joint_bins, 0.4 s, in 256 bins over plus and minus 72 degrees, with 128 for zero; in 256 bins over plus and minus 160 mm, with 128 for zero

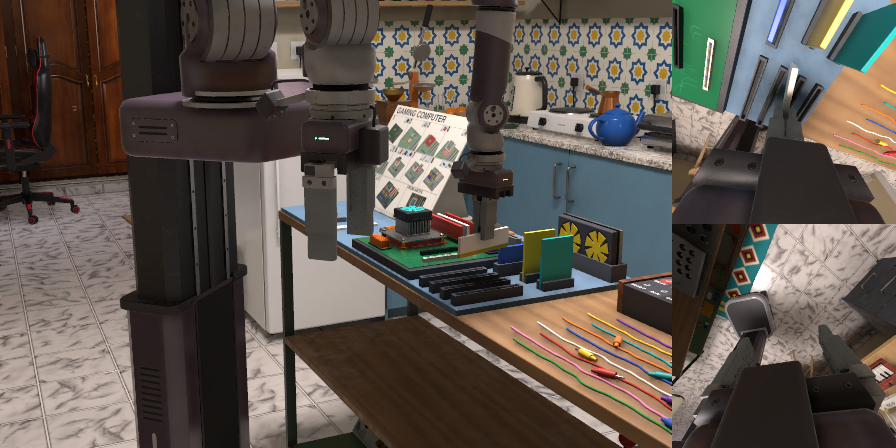R joints 39 0 52 101 0 26 -40, 291 -379 295, 0 0 -100, 0 -100 0, 94. L joints 37 37 50 97 -5 -4 29, 282 351 123, 1 0 -100, 87 -50 1, 6. Torso joints 915. Base. Camera 608 -1157 512, -37 90 -24, 92 38 -1

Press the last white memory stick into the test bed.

128 127 129 127 128 128 128 255 158 134 113 124 133 140 134 0 128 128 128 128
